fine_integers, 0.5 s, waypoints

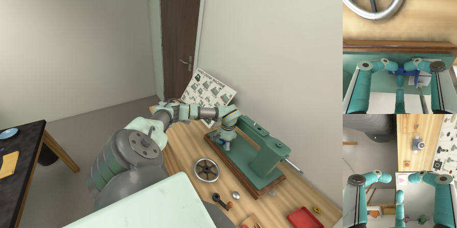R 304 -349 397, 0 0 -100, 86 -51 0, 40, tips 0 -28 133, 24 14 133, -24 14 133. L 534 372 70, 15 -5 -99, -50 86 -12, 21, tips 0 18 132, 13 -5 131, -19 -11 133. Base. Head 65 41. Camera 61 76 708, 32 68 -65, 90 -43 0
30438,-34858,39718,27271,15532,-2,4021,0,-2817,13255,2411,1412,13264,-2446,1402,13272,53350,37223,6965,-7871,29061,-1345,2077,0,1849,13161,1338,-533,13128,-1944,-1085,13260,0,0,0,11275,7114

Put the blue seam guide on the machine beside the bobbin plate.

30464,-34842,39727,27270,15532,1,4029,0,-2812,13255,2423,1295,13216,-2483,1393,13213,53350,37223,6165,-7859,29052,-1344,687,0,1581,13011,1026,-925,13105,-1047,-289,12568,-5,-23,-3,11266,7116
